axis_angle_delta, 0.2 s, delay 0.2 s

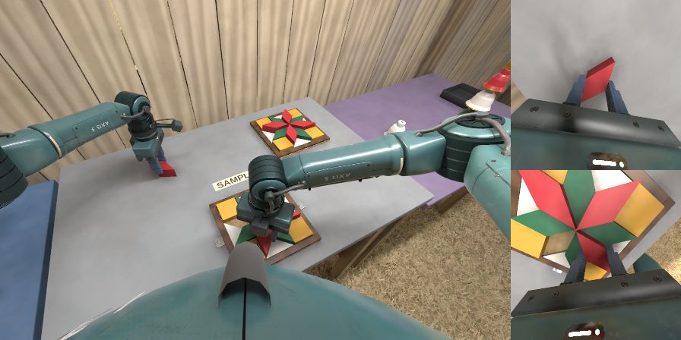R 351 -32 45, 1 -1 -100, -35 -94 0, 37. L 593 275 36, 1 0 -100, -100 -2 -1, 37. Base. Head -2 48. Camera 108 -3 541, 67 -2 -74, -3 -100 0

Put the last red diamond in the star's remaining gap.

right position: 0.0 0.0 -0.1; gripper: 4.7
left position: 0.0 0.0 0.0; gripper: 2.7
base: 0.0 0.0 0.0
